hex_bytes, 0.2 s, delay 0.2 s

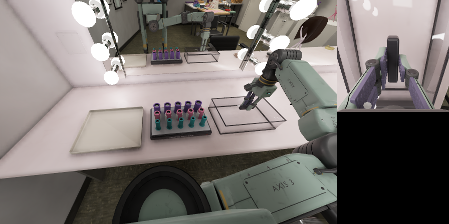R 426 430 421, 0 100 0, 10 0 -99, 18. Base. Head -6 49. Camera 534, 0 75 66, 100 0 0

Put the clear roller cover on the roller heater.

7FF7FE7A2800800800EB4800800800800800
